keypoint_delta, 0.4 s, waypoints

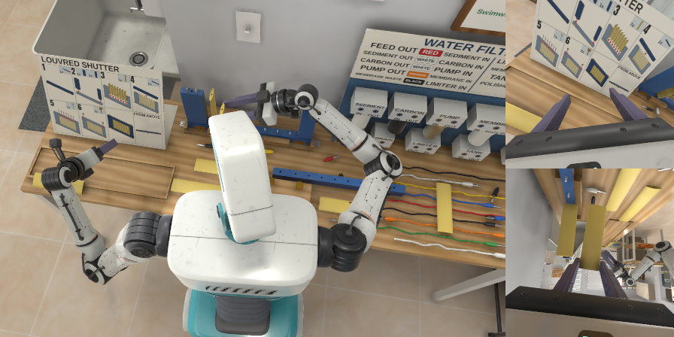R -78 1079 695, -90 42 8, -12 -7 -99, 49. L -492 1193 619, 11 71 70, 87 -41 28, 96. Base. Camera 2106, 0 91 42, 100 0 0

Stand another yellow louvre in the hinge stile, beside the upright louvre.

R503516564499493496502503518 L500500500500500500500500500 B500500500
